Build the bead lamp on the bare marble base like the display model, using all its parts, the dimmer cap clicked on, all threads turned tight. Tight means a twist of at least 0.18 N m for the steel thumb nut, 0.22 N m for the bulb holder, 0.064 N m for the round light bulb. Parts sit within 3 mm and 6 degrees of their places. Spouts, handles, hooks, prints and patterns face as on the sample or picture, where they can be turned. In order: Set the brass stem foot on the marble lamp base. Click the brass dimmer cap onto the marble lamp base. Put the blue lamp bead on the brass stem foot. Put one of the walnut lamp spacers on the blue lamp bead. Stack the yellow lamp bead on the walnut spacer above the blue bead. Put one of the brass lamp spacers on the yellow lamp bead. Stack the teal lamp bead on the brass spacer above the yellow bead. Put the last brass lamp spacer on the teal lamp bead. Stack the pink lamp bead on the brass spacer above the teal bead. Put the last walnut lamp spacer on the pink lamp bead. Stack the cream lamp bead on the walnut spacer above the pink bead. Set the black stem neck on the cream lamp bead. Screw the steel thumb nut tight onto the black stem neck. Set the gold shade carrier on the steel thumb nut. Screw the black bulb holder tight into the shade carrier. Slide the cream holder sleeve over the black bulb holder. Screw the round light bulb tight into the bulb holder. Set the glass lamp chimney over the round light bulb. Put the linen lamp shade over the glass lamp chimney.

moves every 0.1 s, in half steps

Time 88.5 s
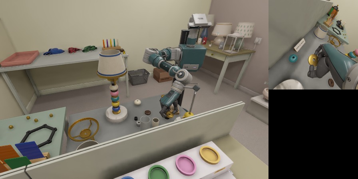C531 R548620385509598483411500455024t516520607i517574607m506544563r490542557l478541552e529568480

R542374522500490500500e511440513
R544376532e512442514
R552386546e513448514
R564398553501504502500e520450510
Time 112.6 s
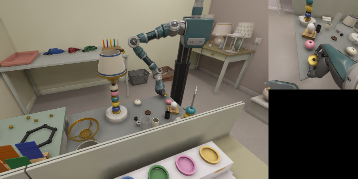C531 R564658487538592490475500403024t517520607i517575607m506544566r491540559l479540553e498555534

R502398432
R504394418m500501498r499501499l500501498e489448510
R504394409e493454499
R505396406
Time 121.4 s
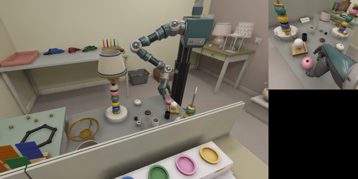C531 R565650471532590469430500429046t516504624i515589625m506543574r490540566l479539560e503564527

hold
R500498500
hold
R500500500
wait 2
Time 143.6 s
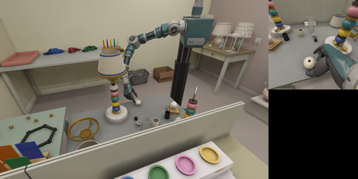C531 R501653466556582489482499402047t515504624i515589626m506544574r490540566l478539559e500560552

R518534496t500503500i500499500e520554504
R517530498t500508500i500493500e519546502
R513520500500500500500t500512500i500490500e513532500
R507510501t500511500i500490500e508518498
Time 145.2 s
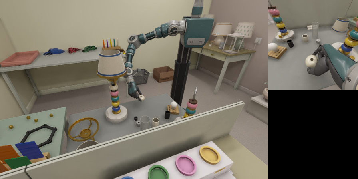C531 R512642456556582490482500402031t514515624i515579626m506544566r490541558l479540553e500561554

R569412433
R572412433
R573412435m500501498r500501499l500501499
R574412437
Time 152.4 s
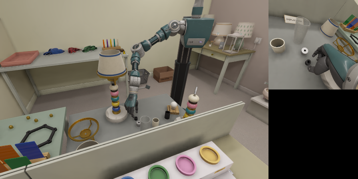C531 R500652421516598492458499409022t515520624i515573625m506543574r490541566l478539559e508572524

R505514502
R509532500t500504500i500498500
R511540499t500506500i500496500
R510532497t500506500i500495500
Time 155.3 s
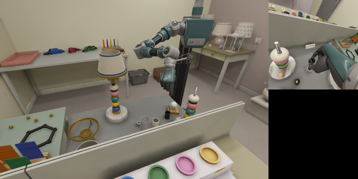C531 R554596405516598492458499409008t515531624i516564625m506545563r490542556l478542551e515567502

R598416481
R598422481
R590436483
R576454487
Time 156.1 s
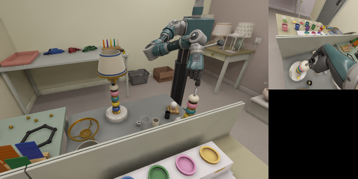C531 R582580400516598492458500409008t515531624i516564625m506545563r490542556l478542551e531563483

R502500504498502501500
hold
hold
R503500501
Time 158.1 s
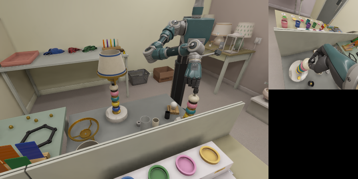C531 R582592400515598491458498409008t516531624i516564625m506545563r489543556l478542551e531569486

R503528501t501512496i501488496
R504514503t500504499i500496499
R504506503t500499500i500501500
Rt500499500i501501500
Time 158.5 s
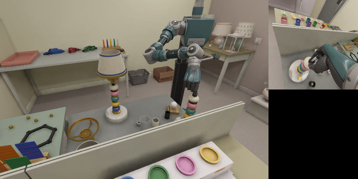C531 R582596399515598491458498409010t516530624i515565625m506545563r489543556l478542551e531571487

Rt500498500i500502500
Rt500498500i500502500
Rt500496500i500504500
Rt500496500i500503500m500500502r500499501l500499501
Rm500499506r500499502
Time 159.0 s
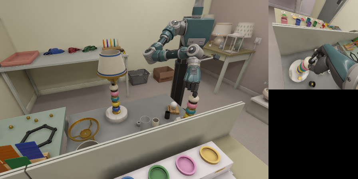C531 R582596399515598491458498409016t516526624i516569625m506545563r489543556l478541551e531571487

R499496503t499498500r500498506l501498505
R487488509m500500506r500499504l501499503
R470484517501502502500t499497500i499503500m500500506l501499503
R452504524503506501500t500491500i500509500r501498503l501499504e466492526
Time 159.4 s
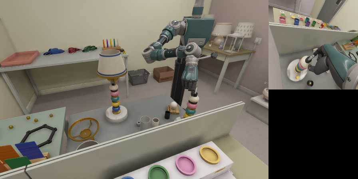C531 R579595401515599491458498409018t515524624i516570625m506544571r490541561l478540555e529570489

R437536526507508501500r501498503e459500540
R426570527510508502500i500505500m500500502r500499503l500500504e463510547
R419588526510508502500m500500501r500500502e466516553
R410594526510508502500e465512555
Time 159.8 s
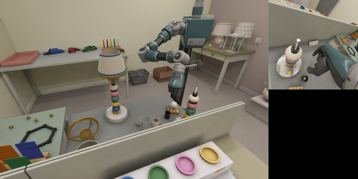C531 R564607406513599496453503412030t515515624i515578625m506544574r490539564l478539559e521572498

R401588524510506502500r500501501
R391578522508502503500r500501501
R385570521508500503500
R380560519508500503500
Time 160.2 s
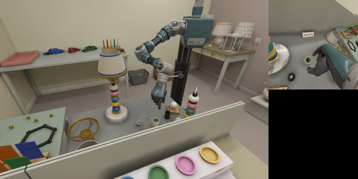C531 R538626411512599503451509414030t515515624i515578625m506544574r490540565l478539560e514572508

R378556515510498502500
R379556504510498502500
R384560490512498501500
R408568476513500503500e530508452
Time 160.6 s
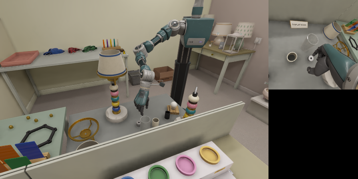C531 R513638411512599512452516414031t515515624i515578625m506544574r490540566l478539560e513571510

R436572469513500503500
R470562475508500503500
R491546487
R501524497
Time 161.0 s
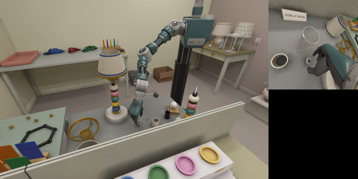C531 R506650407511598517451520415031t515515624i515578625m506544574r490540566l478539560e521574500

hold
hold
hold
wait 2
R504496500
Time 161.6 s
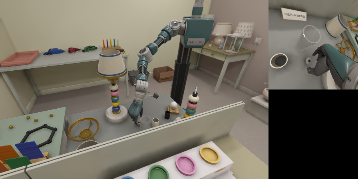C531 R506651407510598517451519415031t515515624i515578625m506544574r490540566l478539560e521575500

hold
hold
hold
R504516503
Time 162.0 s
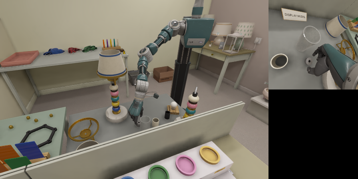C531 R506651406510598517451519415031t515515624i515578625m506544574r490540566l478539560e521575499

R504532503t500503500i500497500
R504540505t500509500i500492500
R502534504t500512500i500488500
R502520504t500511500i500488500
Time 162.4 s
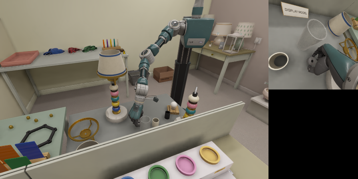C531 R506658407510598517451520415020t515522624i515571625m506544574r490540566l478539560e525577497

R504506503t500510500i500489500
Rt500503499i501495498m500500499l501500499
Rt501510497i502489496m500500497r500500498l501500497
Rt501516495i503483494r500500497
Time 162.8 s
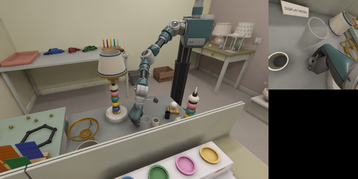C531 R506659406510598516451519415018t515523625i515569626m506544574r490540566l479539559e526578497

Ri502485496m500500497
Rt502518496i502484496m500500497r500500497l501500497
Rm500500497r500500497
R499498503m500500497
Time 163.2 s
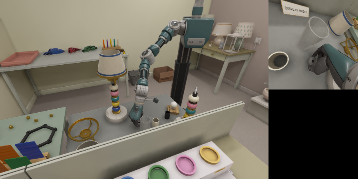C531 R506659407510598516451519415017t515524624i516567625m506544569r491540561l479539555e526578497

Rm500500497r500500497l500500498
hold
Rm500500497r500501497l500500498
hold
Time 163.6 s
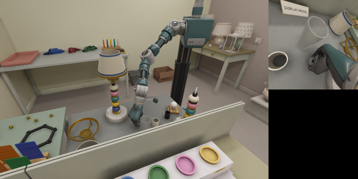C531 R506659407510598516451519415017t515524624i516567625m506544566r491540558l479539553e526578497

hold
R504480507500496500500m500501498r499501499l500501499
R503458516500488500500
R508436534500470500500
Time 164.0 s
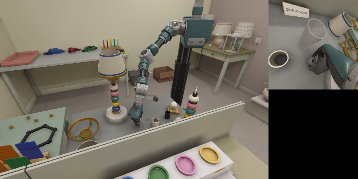C531 R506656408509598517454519413017t515524624i515568625m506545563r490541557l479540552e523577500

R518424549500452500500r500501499l500501499
R527418560500438500500e435458567
R536420560500430500500e444452559
R544422554502426499500
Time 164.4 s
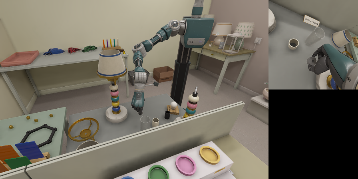C531 R510640419501598519492519402017t515524624i515568625m507545563r490542556l478541551e509569514

R551420544502426499500
R559414534501426497500
R568408525501424497500
R578400513501424497500
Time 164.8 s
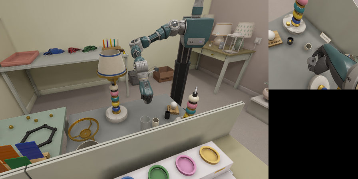C531 R521624426491598518542520412017t515524624i515568625m507545563r490542556l478541551e504561519

R586396502500426500500
R591394491500426500500
R596394482502426499500
R597396475502426499500
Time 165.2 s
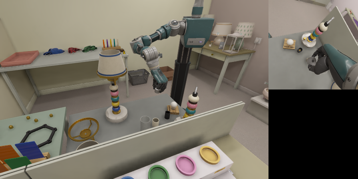C531 R539603425482598510581520445017t515524624i515568625m507545563r490542556l478541551e507559510

R599400469502426499500
R596408464502426499500
R592418461500426500500e571464399
R586430458500428500500
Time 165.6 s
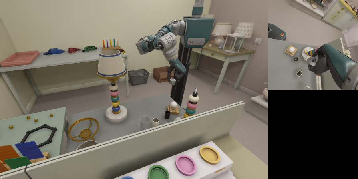C531 R558585417479598501598521494017t515524624i515568625m506545563r490542556l478541551e520554489

R581440456500428500500
R579456452500428500500
R575468452500428500500e603440423
R564486453500434500500e602440436
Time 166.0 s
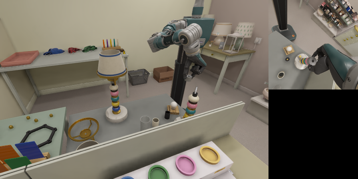C531 R574575407482598491588521543017t515524624i515568625m506545563r490542556l478541551e539544471

R551500459498442501500
R536520473498460501500
R522528485498476501500
R507522496500490500500
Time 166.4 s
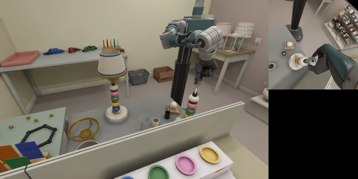C531 R582577400485598485572521567017t515524624i515568625m507545563r490542556l478541551e554539464

hold
hold
hold
hold
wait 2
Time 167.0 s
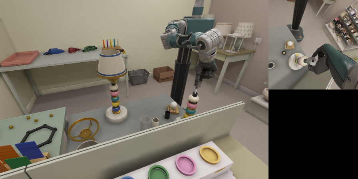C531 R582579399485598485570521568017t515524624i515568625m506545563r490542556l478541551e555539464

R504500505
hold
hold
hold
R500498504501500497500
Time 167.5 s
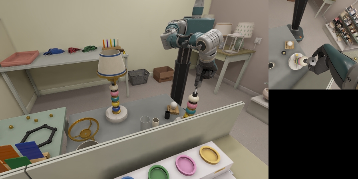C531 R582580399485598485570521568017t515524624i515568625m506545563r490542556l478541551e555539464

R500500504504500494500
R500504504504500494500
R502506504
R502508504
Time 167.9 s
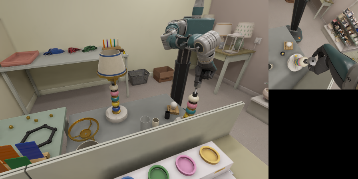C531 R582581400489598487570517569017t515524624i515568625m507545563r490542556l478541551e555540464

R503510505
R503512505
R502496504
hold
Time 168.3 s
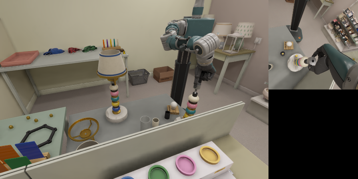C531 R582582400489598487570517569017t515525624i515568625m506545563r490542556l478541551e555541464

R504488503
hold
hold
hold
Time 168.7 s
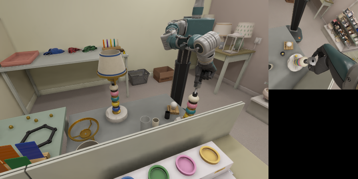C531 R582581400489598487570517569016t515525624i515568625m507545563r490542556l478541551e556540464

R502492504
R502486504
hold
hold
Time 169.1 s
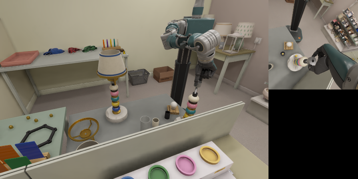C531 R582580399489598487570517569016t515525624i515568625m507545563r490542556l478541551e556539464

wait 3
R503498505
hold
Rt503516496r499501500l500501500
hold
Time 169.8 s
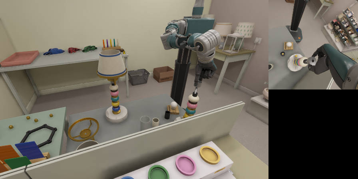C531 R582580400489598487570517569017t515525624i515568625m507545563r490542556l478541551e555540464

hold
R503498505502500499500
R503500505501498497500
R502504504501498497500
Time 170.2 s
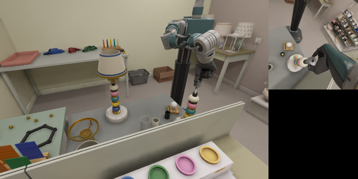C531 R582580400490599487570516569017t516525624i515568625m507545563r489543556l478542551e556540464

R502508504
R502510504
R504510505
R503510505
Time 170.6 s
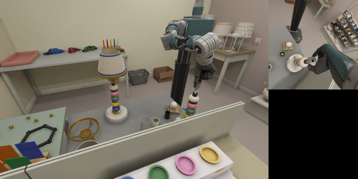C531 R582582400490599488570516570017t516525624i515568625m506545563r489543556l478542551e556541464

R503510505
R502510504
R502510504
R502510504
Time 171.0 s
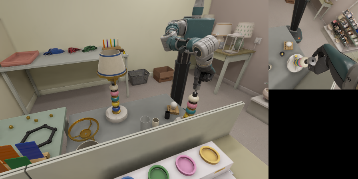C531 R582585400490599488570516570017t516525624i515568625m506545563r489543556l478542551e556542464

R502510504
R502510504t500516496
R503510505
R503510505
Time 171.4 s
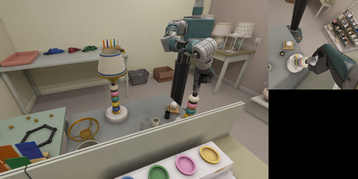C531 R582587400490599488570516570017t515525624i515568625m507545563r489543556l478542551e556543464

R504510503
R504510503
R504510505
R503508505
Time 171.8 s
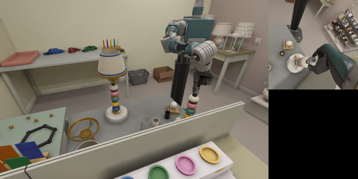C531 R582589400490599488570516570017t515525624i515568625m507545563r489543556l478542551e556545464

R502498504
hold
hold
hold
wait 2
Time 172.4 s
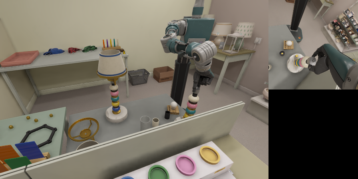C531 R582589400490599488570516570017t515525624i515568625m507545563r489543556l478542551e556545464

R502498504500504500500
R504498503500528500500
R505498502498556501500
R504498500498586501500
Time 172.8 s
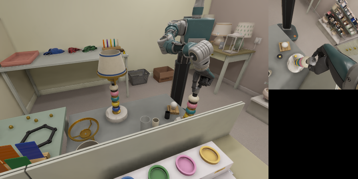C531 R582589400488599490582516555017t515525624i516568625m506545563r489543556l478542551e552547466

R504498500500604500500t503516496
R504498500500614500500e427530542
R502498499500616500500
R502498499500616500500
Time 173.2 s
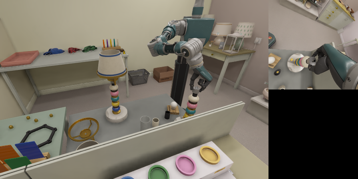C531 R582589399484599503595516472017t515525624i516568625m507545563r489543556l478542551e537553474

R502498499499616498500
R500498500497616499500
R500498500498616501500
R500498500500616500500
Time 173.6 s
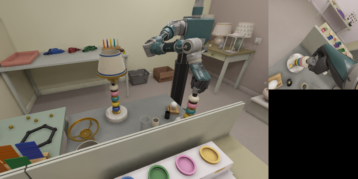C531 R582589399492599512544515412016t515525624i515568625m507545563r489543556l478542551e529556481

R499498503500616500500
R499498503500616500500e521498483
R499498503500616500500
R499498503501618502500
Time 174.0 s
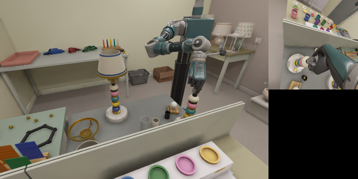C531 R582589399506599513466514407016t515525624i515568626m507545563r489543556l478542551e532556478

R500498504503618501500
R500498504503616501500
R501500506503616501500e568488462
R501500506503616501500e558456460
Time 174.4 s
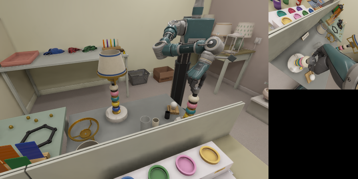C531 R582590399515599505409516462016t515525624i515569626m507545563r489543556l478542551e545557471

R504498507503616501500e548420461
R502498508503616501500e549408463
R502498508503618501500e557416467
R504498507503618501500e564438475
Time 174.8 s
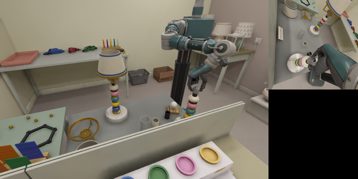C531 R581590400515599493411517542016t516525624i515568625m506545563r489543556l478542551e555541464

R504498507500610500500e557456481
R503496505500570500500e539464488
hold
R502498504500504500500
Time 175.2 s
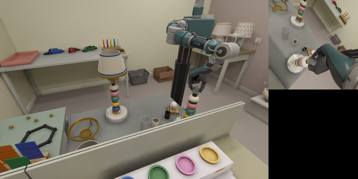C531 R581590400511599488435517574016t516525624i515568625m506545563r489543556l478542551e562533462

hold
Re517458498
Re522434500
Re528444498
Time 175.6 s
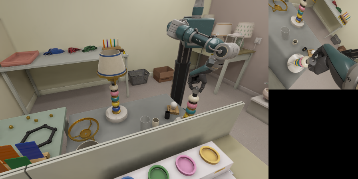C531 R582590400511599487435517574016t516525624i515568625m507545563r489543556l478542551e564526462

Re522468500
R502498504500504500500t501512497i501487497e524476499
R502498504500528500500t500504499i500496499e523500497
R504498505500548500500t500499500i500501500e529512495
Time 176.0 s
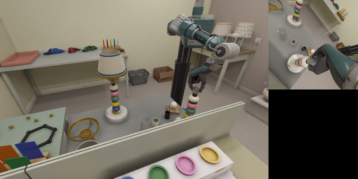C531 R582590400509599486445517582017t515524624i515569626m507545563r489543556l478542551e568520462

R503500505500540500500i500501500
R502498504500516500500t501498500i501502500
R502498504t501498500i501502500
Rt500494500i500506500m500500502r500499501l500499501
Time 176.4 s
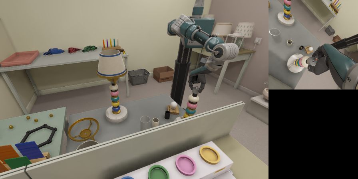C531 R581590400508599485455517588021t516522624i516571626m507545563r489543556l478542551e570521461

Rm500499505r500499504l500500503
Rm500500506l500499504
Rm500500506r500499507l501498506
R502500504500496500500i500501500m500500506
